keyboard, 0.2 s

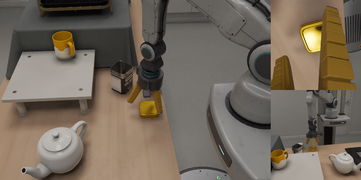R 54 699 694, -2 100 2, 100 2 8, 101. Camera 753, 0 68 74, 100 -1 0

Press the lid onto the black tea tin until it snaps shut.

> d6 f3 w5 k1 e1 l1
